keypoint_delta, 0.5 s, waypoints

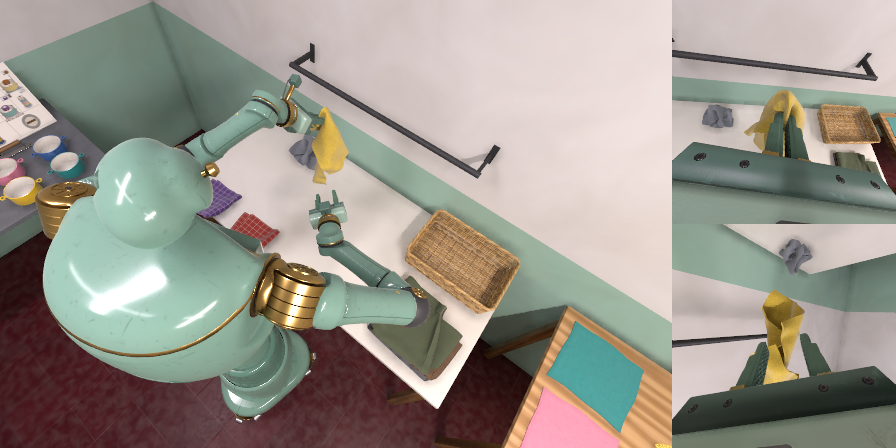R 20 891 637, -7 26 96, -95 28 -15, 44. L -13 674 757, 62 58 53, 65 1 -76, 5. Base. Camera 1288, 5 86 51, 100 -6 0

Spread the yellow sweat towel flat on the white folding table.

R543490527426534492432508458 L500500500497500504503500496
